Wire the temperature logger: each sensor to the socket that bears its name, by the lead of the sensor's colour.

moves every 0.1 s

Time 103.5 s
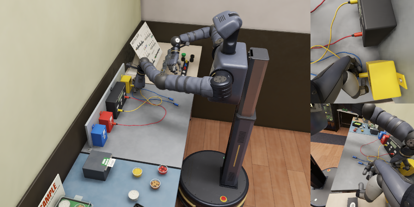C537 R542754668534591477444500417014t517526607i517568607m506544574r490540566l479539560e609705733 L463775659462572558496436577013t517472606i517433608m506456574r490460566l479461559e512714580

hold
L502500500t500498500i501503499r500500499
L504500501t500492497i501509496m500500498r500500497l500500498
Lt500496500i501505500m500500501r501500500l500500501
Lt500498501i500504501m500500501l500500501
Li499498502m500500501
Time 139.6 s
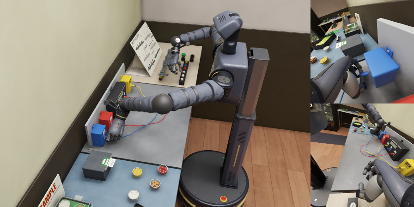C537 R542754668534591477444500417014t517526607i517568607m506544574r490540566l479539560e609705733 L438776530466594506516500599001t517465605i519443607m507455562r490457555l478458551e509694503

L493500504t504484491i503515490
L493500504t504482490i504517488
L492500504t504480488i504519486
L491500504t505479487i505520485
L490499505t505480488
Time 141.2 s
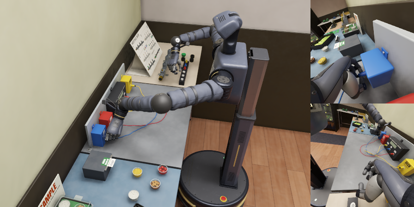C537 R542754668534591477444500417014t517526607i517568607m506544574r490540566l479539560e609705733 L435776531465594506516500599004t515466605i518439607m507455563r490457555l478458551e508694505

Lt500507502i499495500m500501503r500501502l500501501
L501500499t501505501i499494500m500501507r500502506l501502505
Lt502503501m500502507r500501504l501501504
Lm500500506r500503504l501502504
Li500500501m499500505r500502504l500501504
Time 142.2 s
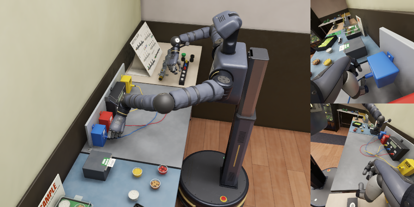C537 R542754668534591477444500417014t517526607i517568607m506544574r490540566l479539560e609705733 L441768530465594506516500599012t517472606i517433608m506457574r490461565l479461560e511690499

L534464493r500499501
L536466492
L536469492e523486475
L531475494e520488480
L523482496
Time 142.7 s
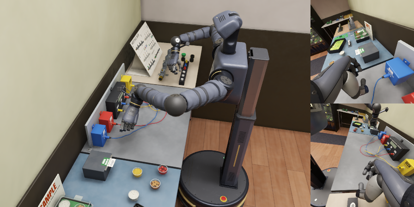C537 R542754668534591477444500417014t517526607i517568607m506544574r490540566l479539560e609705733 L459750526465593506517500599012t517472606i517433608m506457574r490460566l479461560e523682485

L513490497
L504496499
hold
hold
hold
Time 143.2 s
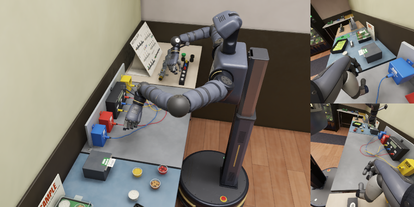C537 R542754668534591477444500417014t517526607i517568607m506544574r490540566l479539560e609705733 L462748525465594506516500599012t517472606i517433608m506457574r490460566l479461560e525681483

hold
hold
hold
hold
hold
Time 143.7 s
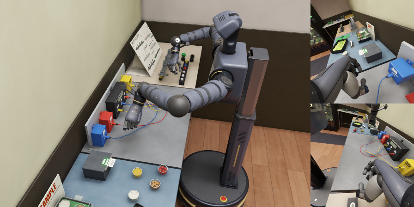C537 R542754668534591477444500417014t517526607i517568607m506544574r490540566l479539560e609705733 L462748525465594506516500599012t517472606i517433608m506457574r490460566l479461560e525681483

hold
hold
hold
hold
hold
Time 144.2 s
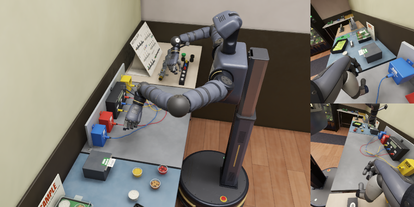C537 R542754668534591477444500417014t517526607i517568607m506544574r490540566l479539560e609705733 L462748525465594506516500599012t517472606i517433608m506457574r490460566l479461560e525681483

done
